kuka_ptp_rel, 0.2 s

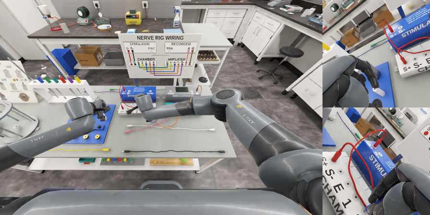R joints 72 18 -98 78 22 -50 86, 604 139 71, 17 -1 -99, 90 41 15, 0, tips 17 37 123, 24 53 124, 6 54 125, -13 42 57. L joints 0 80 -29 133 26 -66 80, 478 322 141, -1 -1 -100, -94 -33 1, 10, tips 17 -28 108, 25 -64 109, 6 -44 75, -13 -40 67. Torso joints 714. Base. Head 0 52. Camera 125 0 662, 62 0 -79, 0 -100 0

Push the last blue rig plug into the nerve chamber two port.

R: PTP_REL {A1 -0.43, A2 -0.33, A3 -0.14, A4 -0.61, A5 -0.41, A6 0.30, A7 0.14}
R: GRIP(0.0)
L: PTP_REL {A1 0.14, A2 -0.09, A3 -0.09, A4 -0.11, A5 0.04, A6 -0.03, A7 -0.08}
L: GRIP(9.5)
